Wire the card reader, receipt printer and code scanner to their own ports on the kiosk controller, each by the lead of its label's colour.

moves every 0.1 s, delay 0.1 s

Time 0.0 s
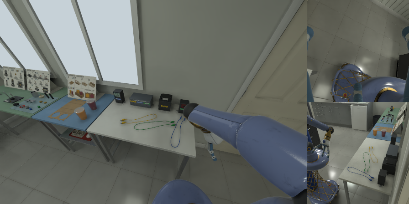C538 R586612309573564478470501405142t500418647i571541647m429541647e551537250

hold
R494501504t500506500i495497500m505497500
R485504511t500512500i490494500m510494500
R484504512i490494500m510494500
R492502506t500509499i491495499m509495499
Rt500506500i491495500m509495500
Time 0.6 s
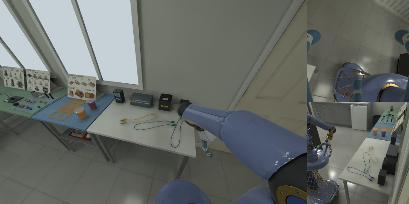C538 R581613313573564478470501405124t500430647i561535647m439535647e548537254

Rt500505500i490495500m510495500
Rt500506500i490494500m510494500
Rt500507500i490494500m510494500 B500501500
Rt500508500i490494500m510494500 B501506500
Rt500508500i490494500m510494500 B503513500
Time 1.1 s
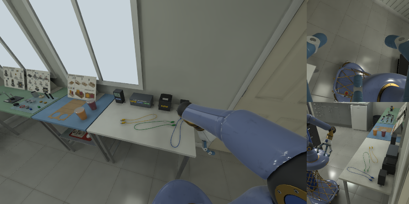C538 R581613313573564478470501405096t500439647i547527647m453527647e547537255

Rt500508500i490494500m510494500 B505521500
Rt500508500i490494500m510494500 B506528500
Rt500509500i489494500m511494500 B507534500
R499500500t500509500i489494500m511494500 B509541500
Rt500512500i489494500m511494500 B510547499
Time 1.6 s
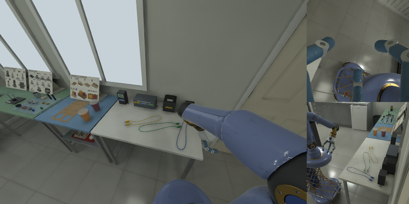C538 R580613313573565478470501405062t500454647i530518647m470518647e547537255

Rt500512500i489494500m511494500 B511550499
Rt500512500i491495500m507496500 B512554500
Rt500512500i495497500m505497500 B512557500
Rt500512500i497498500m504498500 B512559500
Rt500505500i496498499m504498499 B512557500
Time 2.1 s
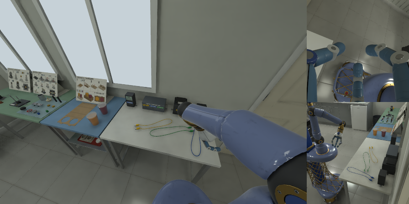C538 R581613313573564478470501405035t500470647i520511647m480512647e551536253

Rt500511496i484491492m516490492 B513558499
Rt500503500i499500500m501499500 B512555499
Rt500506498i494496497m506496497 B511551500
Rt500497502i508504504m493504504 B510548500
Rt500500501m495503502 B509542500
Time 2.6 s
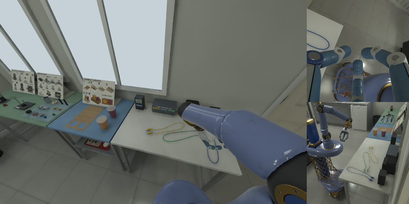C538 R581613313573564478470501405016t500480645i512507644m488507644e550537254

Ri506503502 B508537500
B506530500
B505522499
B504515499
B502507500
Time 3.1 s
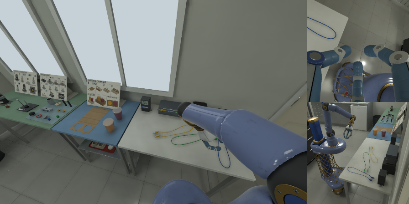C538 R581613313573564478470501405025t500479647i518510646m483510647e548537255

hold
hold
hold
hold
hold
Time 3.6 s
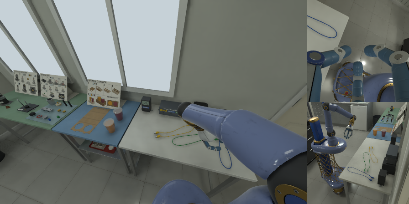C538 R581613313573564478470501405025t500479647i518510646m482510647e547537255

hold
R500500501501500500500
R501500505503500499500
R502501511507500497500
R503502519511501496500
R504502525515501495500
R504503532519500495500
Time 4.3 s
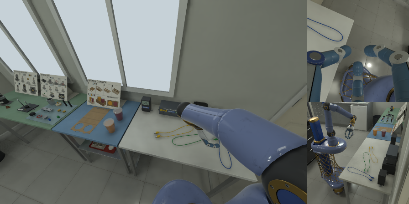C538 R581614317575564484470512405025t500479647i518510646m482510647e546537257

R503504538523499495500
R501504544526498496500
R499506551529497498500
R495508555531496501500
R489512558532495505500e494504520
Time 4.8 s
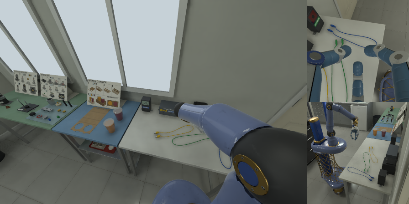C538 R582616343580558515473557422025t500479647i518510646m482510647e539538266

R483516560531494509500e496505522
R478522560530493515500e496507524
R470528558528492521500e496508524
R463535552524492526500e498509526
R458542544519493531500e500511527
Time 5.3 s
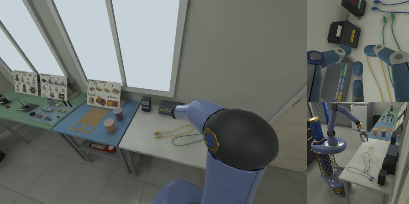C538 R572626373565557550463581455025t500479647i518510646m482510647e537541277

R453549535513495536500e502512528
R449554524506497540500e505514530
R448557512500501543500
R452554502494505544500
R458548496488510546500
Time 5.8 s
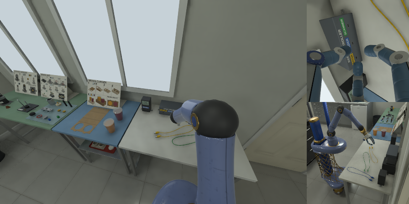C538 R546653390520574565420550467025t500479647i518510646m482510647e537549294

R468538494485516545500e516518526
R475530494481520543500e524519525
R485523494478523541500e528520523
R491517493476524539500e528521521
R495511492474524536500e529521518
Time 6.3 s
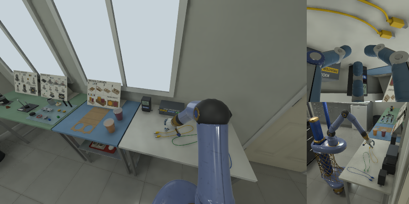C538 R528674387472586543404471496025t500479647i518510646m482510647e547559308

R498506491473522532500e529520515
R501503489473520529500e529520513
R503500489473517525500e527519510
R505499489474515522500e525519508
R506497489476513519500e523517506
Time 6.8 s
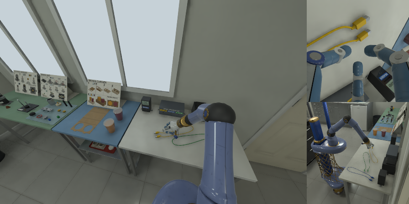C538 R526678381437575519445439557025t500479647i518510646m482510647e563571316

R507496489478511517500e521515505
R507496490480509514500e518514504
R507497492483507511500e515512502
R506497494487505508500e512509501
R504497495491503506500
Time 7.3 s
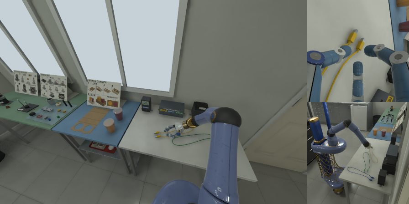C538 R529676376422563508471453584025t500479647i518510646m482510647e571576317

R502498497495502503500
hold
hold
R488504503
R476508506
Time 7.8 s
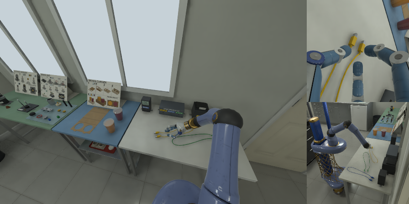C538 R530675374420559506477460589025t500479647i518510646m482510647e572578318

R470515507501500499500
R472521507
R479523505
R486521503e499515508
R491517501
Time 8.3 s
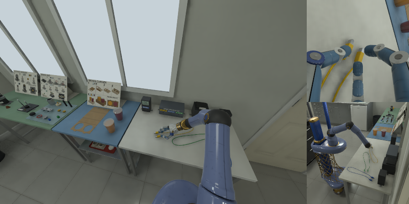C538 R516685377420560506476459588025t500479647i518510646m482510647e567585324

R494514500
R496511500
R498508500
R499504500
hold
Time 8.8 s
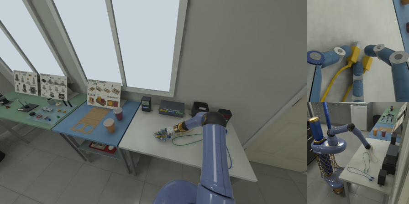C538 R513691378420560506476459588025t500479647i518510646m482510647e567589326

hold
hold
Rm499500500
R500501500t500504500i497499500m503498500
R500503499t500505500i496498500m504497500
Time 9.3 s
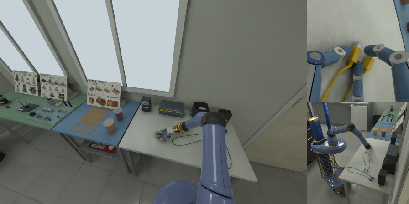C538 R513692378420560506476459588026t500479647i518510646m482510647e567589326

R499505499t500505500i496498500
Rt500501500i498499499m502498499
Rt500509496i487493493m512492493
Rt500515493i480489488m520487488
Rt500514493m519488488
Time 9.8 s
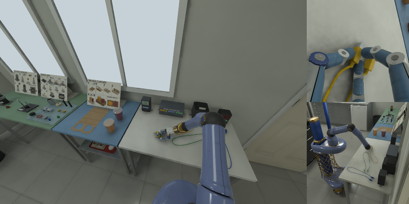C538 R513693377420560506476459588008t500487645i508505643m489509645e567590326

Rt500512494i488493493m516488490
Rt500511495i490494495m515489491
Rt500503501i501500500m506494500
Rt500520491i503502499m518487487
Ri504503499
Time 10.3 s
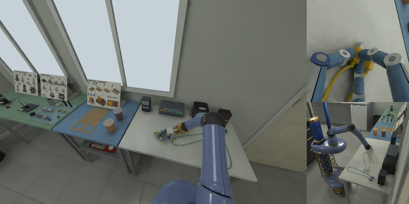C538 R513693378420559506476459588008t500488646i508505643m489510647e567590326

Ri505503499m517485486
Rt500516491m514482487
Rt500514492i500499500m512481489
Ri497498501
hold
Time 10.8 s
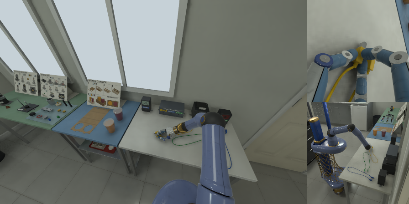C538 R513693377420560506476459588010t500491646i513508642m493513645e567590326

hold
Ri495497499
Ri492496498
Ri490494496
Ri489493495
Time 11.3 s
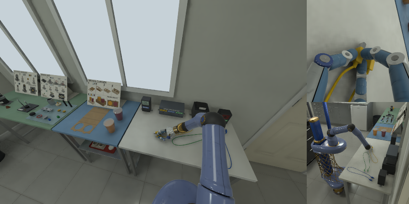C538 R513693378420560506476459588009t500491646i511507644m492513645e567590326

R500500500i488492493m514482489
R500494500i489491491m515483488
R501487501500501500500
R501480504498503500500
R502476508495507501500
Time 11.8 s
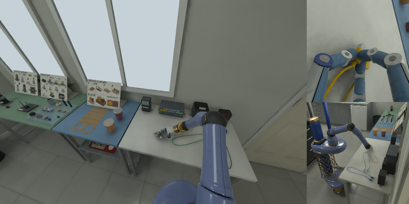C538 R513689378420560507477459589006t500490646i507504642m489511646e567588325

R502478510492511502500
R502483510491513502500
R502488510490514503500
R502491510490515504500e503495496
R502493510490516504500e504496496
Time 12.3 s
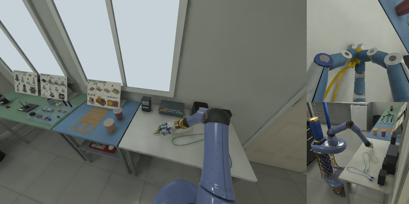C538 R514680383420558516500474597006t500490646i507504641m489511646e565581322

R502494510490516504500
R502495509490515505500
R503495509490515505500
R503496509490515506500
R502497509490515506500
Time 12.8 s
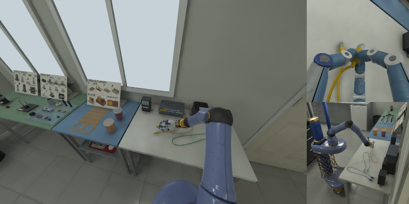C538 R516677389422556528529493595006t500490646i507504641m489511646e566579321

R502498509490515506500
R501497509491515506500
R502498509491515507500
R502499509491515508500
R502499509492515508500
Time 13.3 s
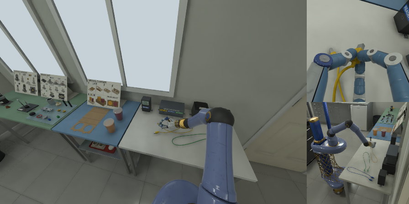C538 R517675394424552540554515583006t500490646i507504641m489511646e567578320

R502499510492514508500
R502499510492514508500
R503500509492515509500
R503499509492515510500
R502500509492514510500
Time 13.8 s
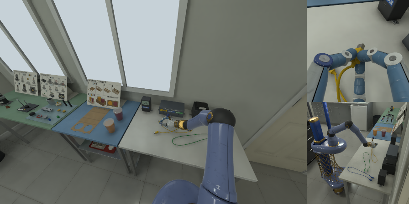C538 R518675400429547553570539559006t500490646i507504641m489511646e569579320

R502501510493514510500
R502501510494514510500
R502500510494514511500
R503501510494514511500
R502502510494514511500
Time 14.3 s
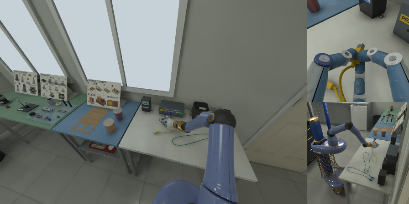C538 R519675405435542563573558537006t500490646i507504641m489511646e571582321

R502502510494514512500
R503501510495514512500
R503502510495513512500
R503503511496513513500
R503503512496513513500
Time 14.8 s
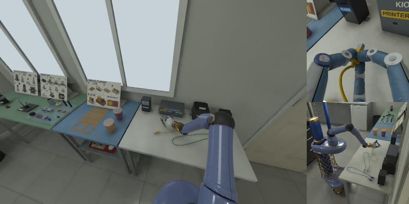C538 R520677412445535576562578510006t500490646i507504641m489511646e573587323

R503504511497513513500
R502504512497513513500
R503505513497513513500
R503506514498512514500
R503507515499512514500
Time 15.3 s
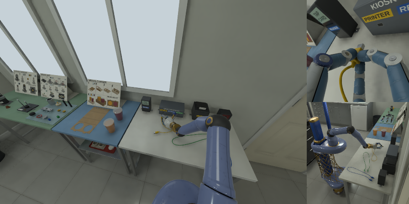C538 R522679418455528585543590493006t500490646i507504641m489511646e573593325

R504509517499512514500
R503511517500509511500
R503511515500505506500e506526504
R502506509500502502500e508518501
R502502502
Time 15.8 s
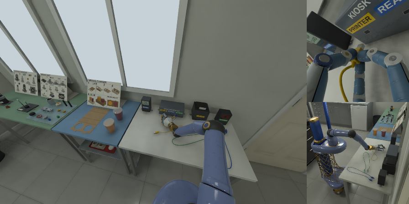C538 R523684427463522590524596487006t500490646i507504641m489511646e575606328

hold
hold
R500500505503502494500
R500502510506504488500
R500503511506505487500
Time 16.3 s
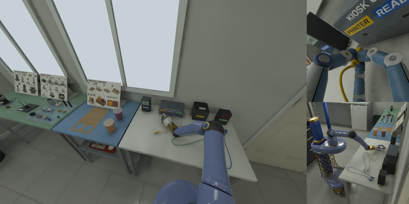C538 R524684429466521592529595489006t500490646i507504641m489511646e575608329

R501501510504504489500
R502501508502503493500
R501500506502502496500
hold
hold
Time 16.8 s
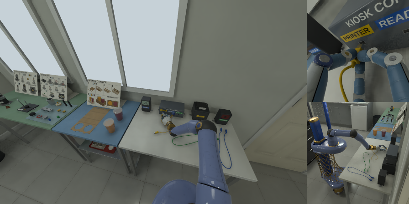C538 R524685433474519595542590494006t500490646i507504641m489511646e568609331

hold
R500501502499499500500
R501501504499498500500
R501501504499498500500
R501500503
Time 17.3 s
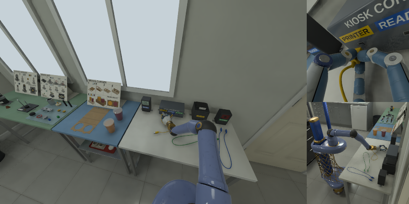C538 R524686434472520594543590493006t500490646i507504641m489511646e568610331

R501499503
R501499503
R501500504
R501500504
hold
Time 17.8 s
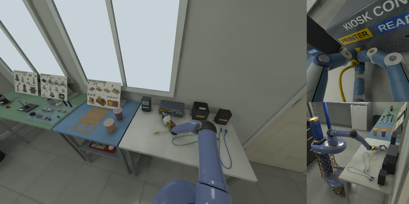C538 R525685436472520594543590493006t500490646i506503641m489510646e568610331

R500500503
hold
hold
R500500504501500502500
R500501505501500503500
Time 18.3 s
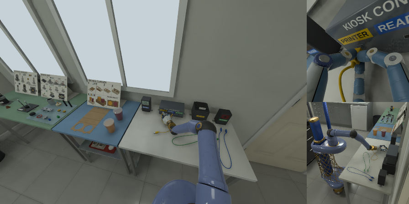C538 R525685436472520594542590493006t500490646i506503640m489510646e568610331

R500502505501500503500
R501501506500500503500i505504504
R501501507i507507506
R501500508i509509507
R502500508i507507505m515483488
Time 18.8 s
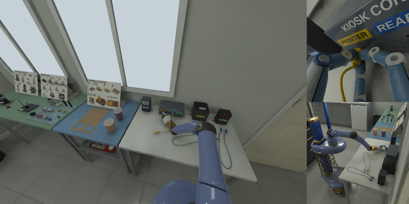C538 R524686437470518594539592494009t500491646i511508644m490512646e569613332

R503500509i499499499
R504500510t500513493i496495496
R504501510
hold
R502501507
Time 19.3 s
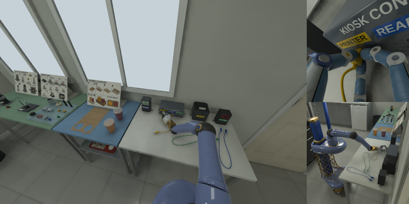C538 R525686439470518594538592494009t500492645i511507643m490513645e569614332

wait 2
R502501504
R501501501
R501501499
R501501498
hold
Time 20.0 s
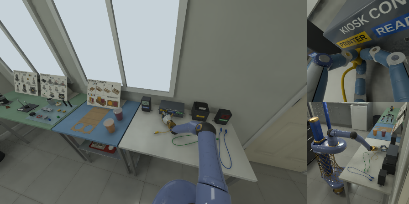C538 R525686438470518594538592494009t500491645i511506643m491512645e569614331

hold
R501500499498500499500t500496500i505502504m496498501
R501500499497500499500t500485501i508504504m490501501
R500500499496500499500t500483501m489501501
R499498500496500499500t500486501m489500501e494490501
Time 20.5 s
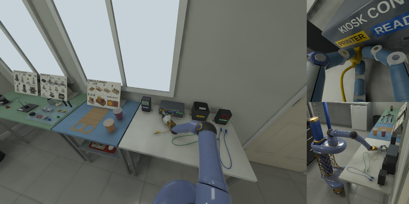C538 R525686437471521593539592492020t500483646i516509646m486512646e569612331

R499499500496500499500t500498500m496499500e495490500
R500499500496500499500t500503500m500498500
R500499498496500499500t500505500m502499500
R500498497496500498500m502499500
R500498495496500498500
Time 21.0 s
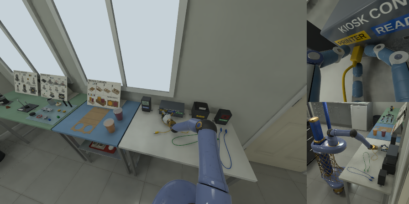C538 R525686437471528591541590485028t500478647i518510647m480511647e568608331

R501498493496500499500
R504498489496500499500
R506496485496500499500
R508493481496500499500
R509491480496500499500
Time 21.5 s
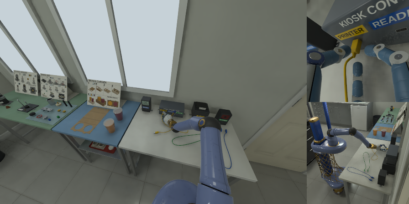C538 R527685431472535589543588479027t500479647i518510647m481511647e569601329

R507493487
hold
R500500500
hold
R500498499m501500500
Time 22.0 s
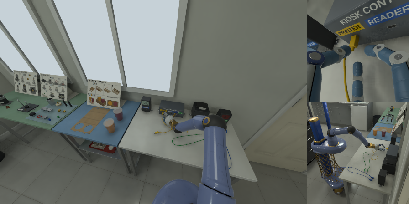C538 R529683426472538588544587476027t500479647i518510647m481511647e571595327

R499490497501497497500
R499481494501493494500
R498482491502489491500
R498488490502487490500
R498491491503486489500e507490492
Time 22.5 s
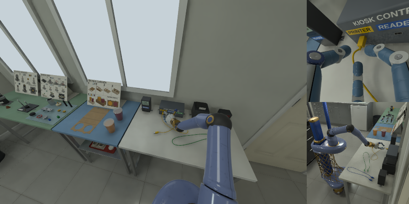C538 R529677423466539586555582484026t500479647i518510647m482510647e573590324

R498493490503485488500
R499495490504485489500
R499496491504485489500
R498496491504485489500
R497497491505485490500
